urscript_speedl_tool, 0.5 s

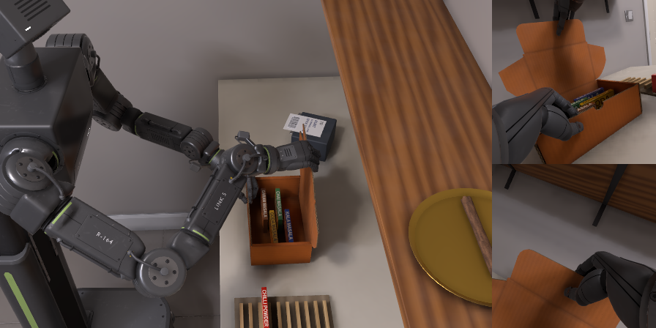R 142 960 972, 49 77 40, 83 -55 4, 0, tips 13 31 104, 17 45 105, 3 43 104, -11 41 102, -24 46 91. L -3 1162 1025, 28 80 -53, -92 37 8, 0, tips 13 -33 104, 18 -46 106, 3 -43 104, -10 -38 103, -23 -40 92. Base. Camera 1230, 0 71 71, 100 1 0

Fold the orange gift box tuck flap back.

speedl(in_tool([0.005, -0.039, -0.013, -0.61, -0.01, -0.24]), a=5) # right
rq_move(255) # right
set_thumb([0.000, 0.000, 0.000]) # right
set_index([0.000, 0.000, 0.000]) # right
set_middle([0.000, 0.000, 0.000]) # right
set_ring([0.002, -0.005, -0.001]) # right
set_little([0.000, 0.000, 0.000]) # right
speedl(in_tool([0.000, 0.000, 0.000, 0.00, 0.00, 0.00]), a=5) # left
rq_move(255) # left
set_thumb([0.000, 0.000, 0.000]) # left
set_index([0.000, 0.000, 0.000]) # left
set_middle([0.000, 0.000, 0.000]) # left
set_ring([0.000, 0.000, 0.000]) # left
set_little([0.000, 0.000, 0.000]) # left
set_base([0.000, 0.000, 0.000])
